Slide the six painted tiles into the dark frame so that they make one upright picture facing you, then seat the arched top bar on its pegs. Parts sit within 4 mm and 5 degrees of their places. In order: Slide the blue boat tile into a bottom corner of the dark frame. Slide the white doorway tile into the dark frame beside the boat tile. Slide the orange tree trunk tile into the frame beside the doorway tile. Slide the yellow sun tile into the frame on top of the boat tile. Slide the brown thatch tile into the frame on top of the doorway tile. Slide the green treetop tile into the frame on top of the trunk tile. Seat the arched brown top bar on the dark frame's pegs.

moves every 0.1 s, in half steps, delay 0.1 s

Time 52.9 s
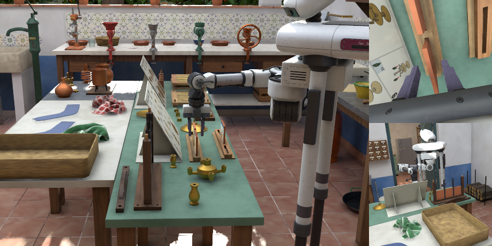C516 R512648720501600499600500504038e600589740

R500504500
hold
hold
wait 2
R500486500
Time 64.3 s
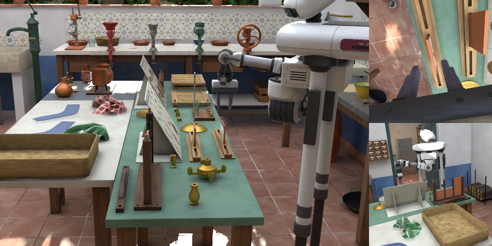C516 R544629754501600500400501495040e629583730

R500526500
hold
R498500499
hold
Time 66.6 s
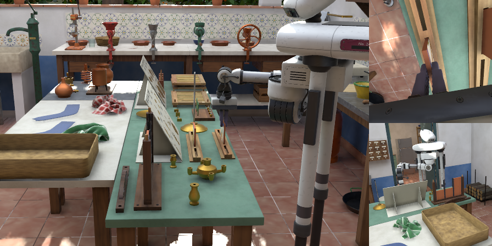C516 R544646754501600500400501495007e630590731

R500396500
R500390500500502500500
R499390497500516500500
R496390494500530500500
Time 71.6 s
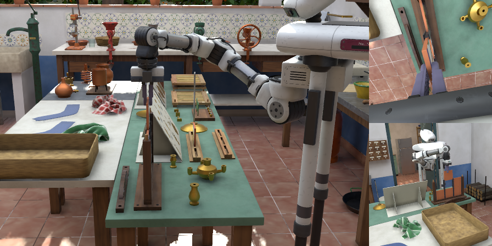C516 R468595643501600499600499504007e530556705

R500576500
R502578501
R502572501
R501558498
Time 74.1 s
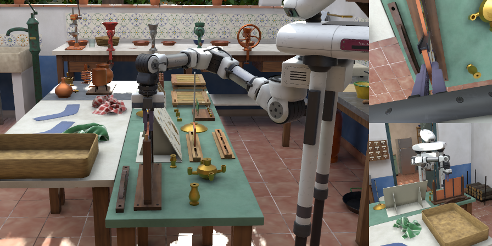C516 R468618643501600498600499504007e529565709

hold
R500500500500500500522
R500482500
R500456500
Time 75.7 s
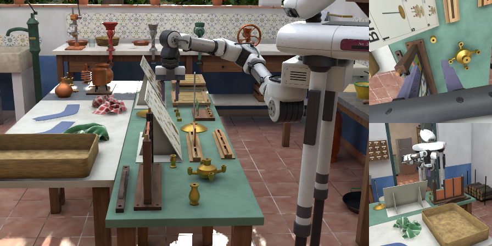C516 R487602690500600499600500504040e562564730

R542502602
R541502604
R541502604
R541504604e564500506
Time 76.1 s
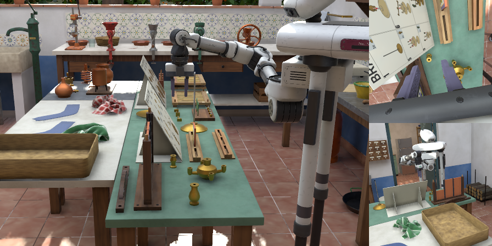C516 R496602711500600499600500505040e577568735

R542510602503502499500e565490500
R542516602
R539528599
R537546593
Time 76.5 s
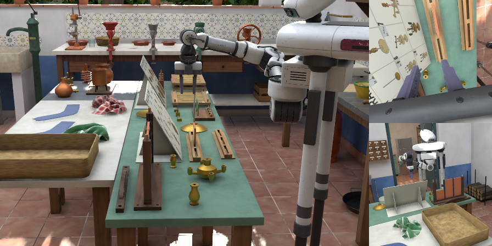C516 R504604732500600499600500504040e589568736

R531564579
R526582563
R518594543
R511600526502500501500
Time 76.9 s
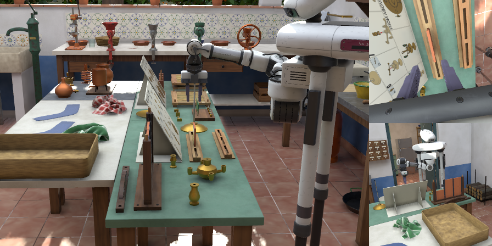C516 R511618747500600499600500504040e597576738

R504590513
R501572503
R500546500
hold
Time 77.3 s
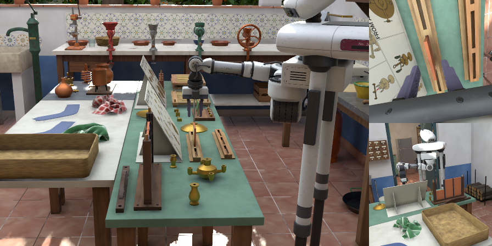C516 R512635750500600500600500504040e600585739

R500504500
hold
hold
R498508499
R497522501
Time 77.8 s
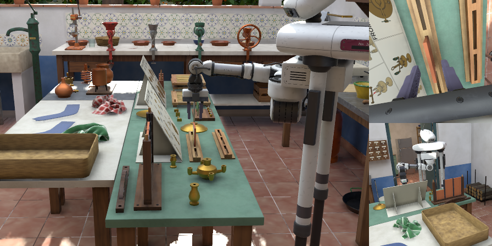C516 R512637750500600500600500504040e600586739

R497538501498500499500
R497544501
R498542499
R498532499500500500460e496524503
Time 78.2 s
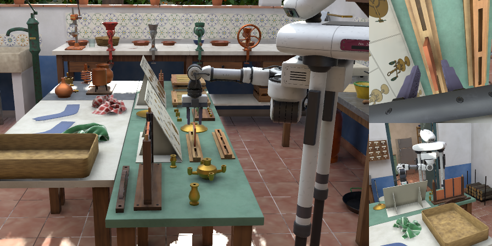C516 R511644750500600499600500503040e600589740

R500520500
R500510500
R500506500
R500502500
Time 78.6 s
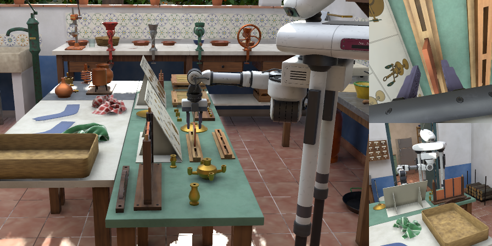C516 R511648750500600499600500504034e600593740

hold
hold
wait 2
R500484500
R500464500
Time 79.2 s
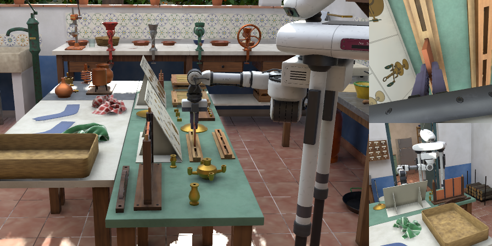C516 R511648750500600499600500503007e600593740

R500434500
R500410500
R500392500
R500388500500496500500
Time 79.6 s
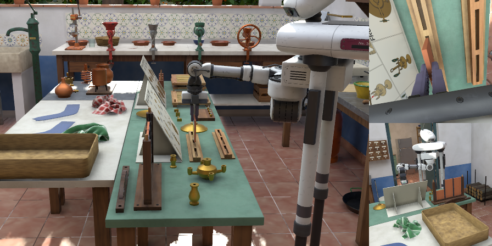C516 R511637750500600499600500503007e599587740

R501386498500478500500e491434486
R497386496498456499500e487426482
R495386488498440499500
R489388481500432500500
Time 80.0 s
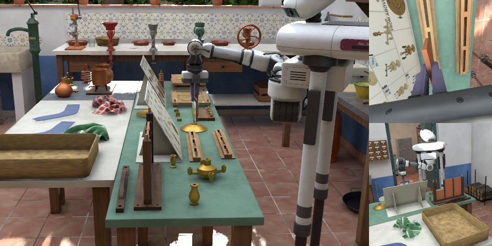C516 R511614750500600499598500519007e597574737

R483394467500426500500
R478400455500420500500
R468414439500416500500
R463428427500412500500
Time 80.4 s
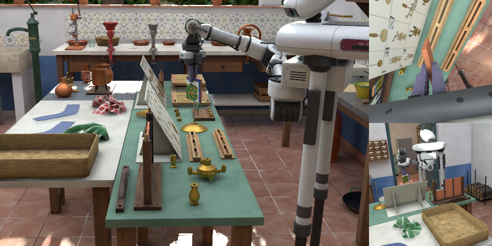C516 R508592743501600499576500565007e591565734

R457446417500410500500e450468483
R454462411500410500500e451470482
R452476406500410500500
R451488403500408500500
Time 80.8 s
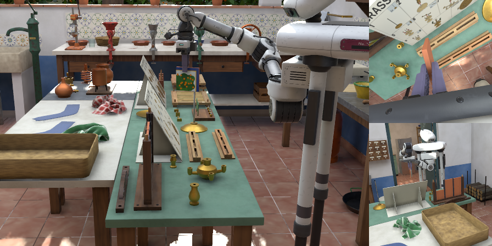C516 R499580727501600500523500597007e580558731

R451496403500408500500
R451500403498410499500
R451500403498410499500e433494477
R450500400498410499500e434488471
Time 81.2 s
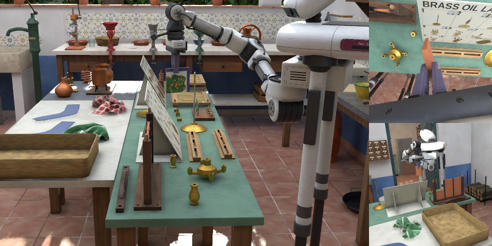C516 R489578707501600500459500591007e566560729

R449498397500412500500e425494466
R448500399500416500500e419506465
R448504399500422500500
R450512400498426499500
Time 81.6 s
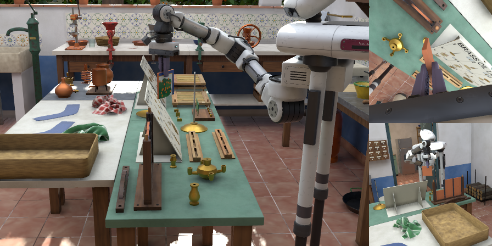C516 R479578687501600501413501550007e551558722

R452526406497434501500
R457538417499444502500
R472548445500462500500
R488550471500480500500e488514496
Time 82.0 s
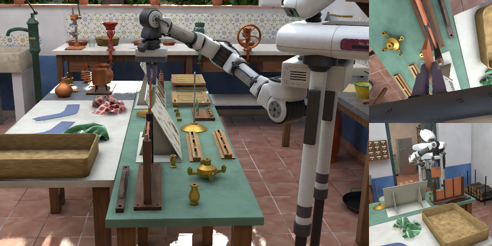C516 R469583668501600500400501505007e536562714

R497532492e504504505
R500510500
hold
hold
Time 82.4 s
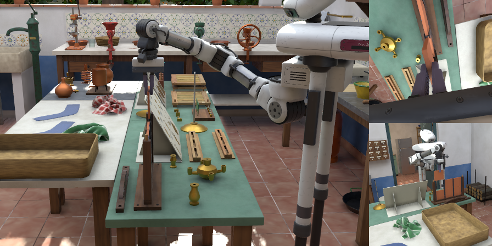C516 R467590664501600500400501496007e534564713

R502500501
R502502501
R500506500
R497510501500498500500
R500510500
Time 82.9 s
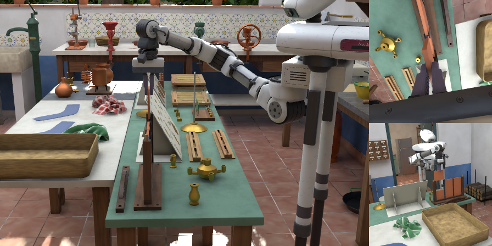C516 R467591664501600500400501496007e534564714

R500510500
R500512500
R500512500
R500510500
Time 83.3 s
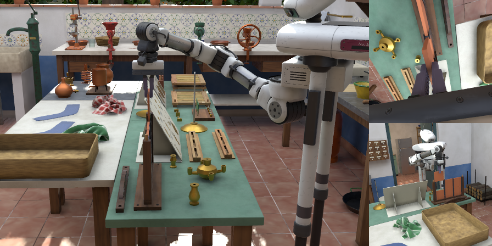C516 R467593665501600500400501495007e534566714

R500506500
hold
hold
hold
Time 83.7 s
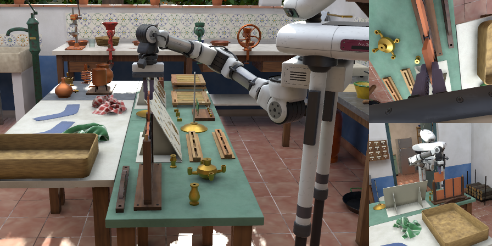C516 R467595665501600500400501495007e534566715

R500524500
R500552500
R502574501
R500578500e509524518
R500572500e513506514
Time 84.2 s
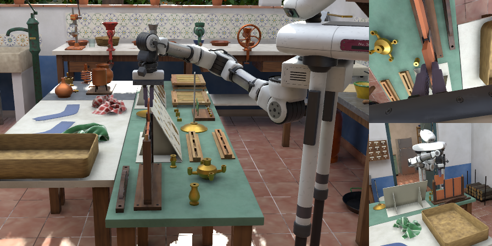C516 R467604665501600500400501495007e535571717

R500558500e509504509
R501540498e504510506
R500526500e502510505
R500512500
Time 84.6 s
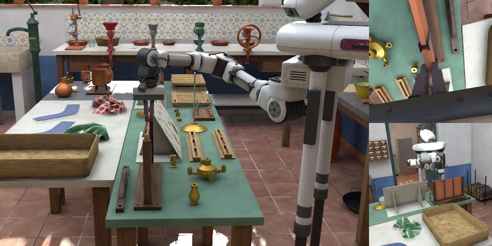C516 R467616664501600500400501495007e536573719

hold
hold
R500500500
hold
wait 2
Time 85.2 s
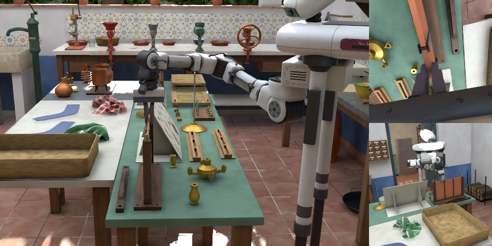C516 R467617665501600500400501495007e536573719

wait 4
R500500500500500500514
R500500500500500500511
hold
hold
R500500500500500500538
R500484500
